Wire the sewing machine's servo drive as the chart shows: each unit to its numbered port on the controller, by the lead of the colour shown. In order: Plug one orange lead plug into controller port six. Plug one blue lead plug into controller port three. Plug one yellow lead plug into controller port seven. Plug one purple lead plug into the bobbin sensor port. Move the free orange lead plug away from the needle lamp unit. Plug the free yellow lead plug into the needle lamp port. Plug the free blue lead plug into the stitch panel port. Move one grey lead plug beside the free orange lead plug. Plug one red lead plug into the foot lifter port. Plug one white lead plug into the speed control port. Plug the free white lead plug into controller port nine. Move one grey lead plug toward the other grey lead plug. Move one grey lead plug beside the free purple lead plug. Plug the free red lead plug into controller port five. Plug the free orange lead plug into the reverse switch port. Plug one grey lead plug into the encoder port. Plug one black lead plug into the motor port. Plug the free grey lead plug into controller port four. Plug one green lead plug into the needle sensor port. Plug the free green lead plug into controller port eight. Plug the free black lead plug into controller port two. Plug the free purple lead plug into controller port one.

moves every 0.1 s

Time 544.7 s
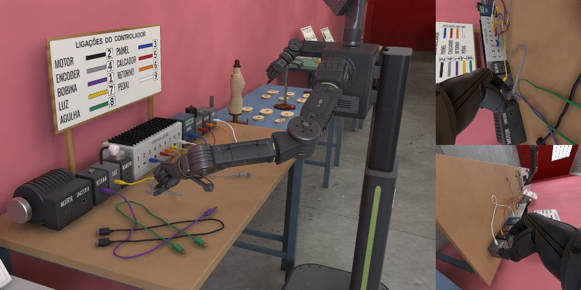C519 R559604788445582518469500405014t512521604i513558605m506536562r492534555l482533550e660568786 L456638552430570490517502402003t513471604i513449605m506462552r492464547l482465543e558597555

L508499514 B500512500
L508499516 B500513500
L508500517 B500514500
L508499518t500490497i502513496m500500501 B500515500
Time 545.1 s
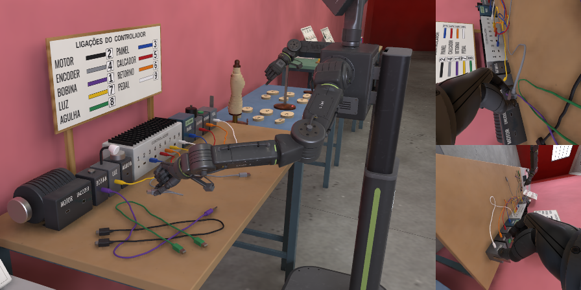C519 R557605783445582518469500405014t512521604i513558605m506536562r492534555l482533550e657568781 L456638552430570490517503402003t513471604i513449605m506462552r492464547l482465543e560598549

L509500518 B500516500
L510499519 B500517500
L510500520 B500517500
L510500520 B500517500
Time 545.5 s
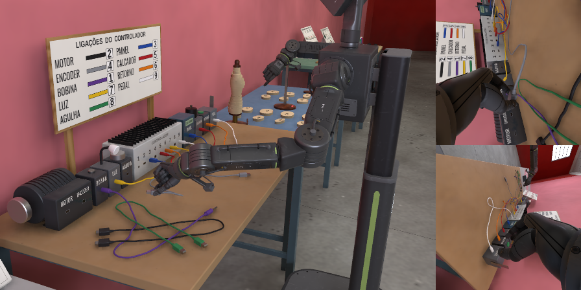C519 R554605776445582518469500405014t512521604i513558605m506536562r492534555l482533550e655568774 L456638551430570489517502402004t512472604i513450605m506462553r492464547l482465543e561598541

L510499520e510497495 B500517500
L510499520 B500517500
L510499520 B500517501
L510499520 B500517501
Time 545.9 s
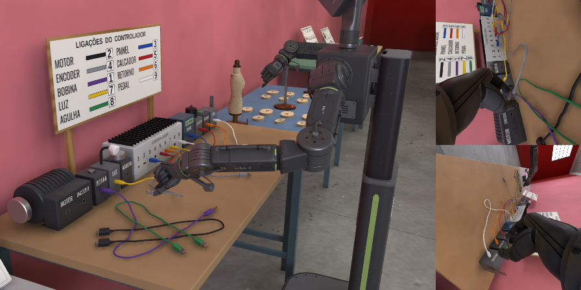C519 R552605771445582518469500405014t512521604i513558605m506536562r492534555l482533550e652568768 L456638552430570489517502402004t512472604i513450605m506462553r492464547l482465543e562598533

L509499520 B500516500
L509499519 B500516500
L509499519 B500515500
L509499518 B500514500
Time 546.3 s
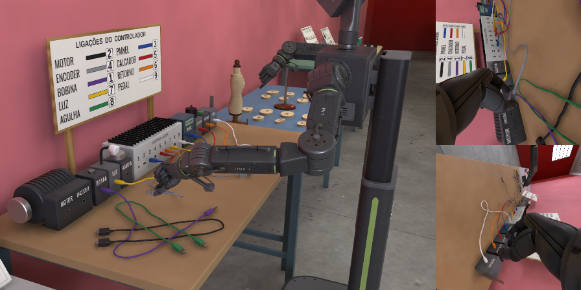C519 R549605763445582518469500405014t512521604i513558605m506536562r492534555l482533550e649568762 L456638551430570489517503402004t512472604i513450605m506462553r492464547l482465543e562597525

L508499517 B500513500
L508499516 B500513500
L507499514e502495497 B500512500
L506500512e501494497 B500510500
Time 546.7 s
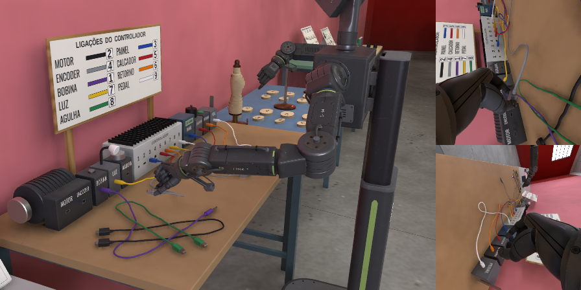C519 R546605758445582518469500405014t512521604i513558605m506536562r492534555l482533550e647568757 L456638552430570489517503402004t512472604i513450605m506462553r492464547l482465543e561597520

L506499511 B500508500
L506499510 B500507500
L505499509 B500506500
L504499506 B500505500
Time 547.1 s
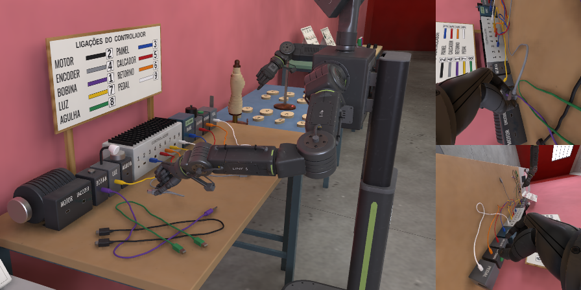C519 R545605755445582518469500405014t512521604i513558605m506536562r492534555l482533550e646568754 L456638552430570490517503402004t512472604i513450605m506462553r492464547l482465543e560595516

L503499504 B500503500
L502499502
hold
hold
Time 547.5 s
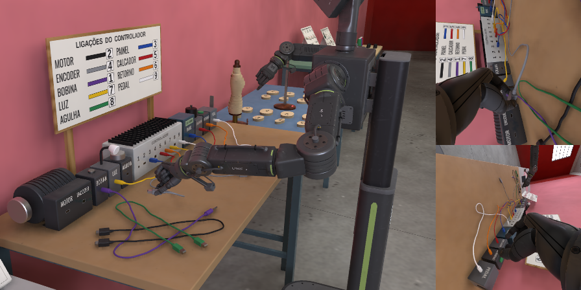C519 R545604755445582518469500405014t512521604i513558605m506536562r492534555l482533550e645568753 L456638553430570490517503402004t512472604i513450605m506462553r492464547l482465543e560595515

hold
hold
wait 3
L500499499
L495499497500504500500
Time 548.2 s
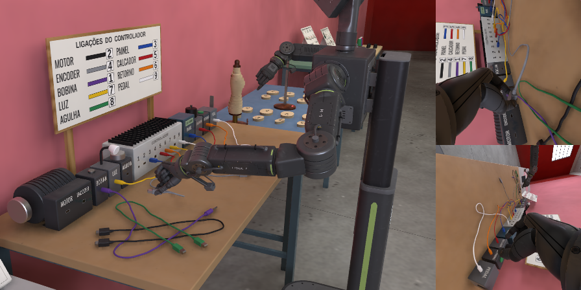C519 R545605755445582518469500405014t512521604i513558605m506536562r492534555l482533550e645568753 L456638553430570490517503402004t512472604i513450605m506462553r492464547l482465543e560595515

L488500494500508500500
L477499489500514500500
L468499485500518500500
L462498482500522500500
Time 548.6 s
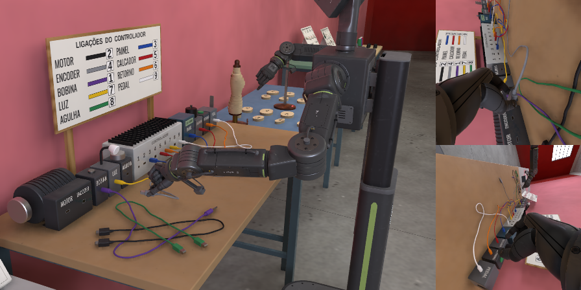C519 R545605755445582518469500405014t512521604i513558605m506536562r492534555l482533550e645568753 L450639550429571499504502400004t512472604i513450605m506462553r492464547l482465543e552597519

L460497481500522500500t501486496i503515494
L465496484500520501500t501483494i503517492
L471495487500517501500t502481493i503520491
L476499492501515500500t503478491i503521490e441482542
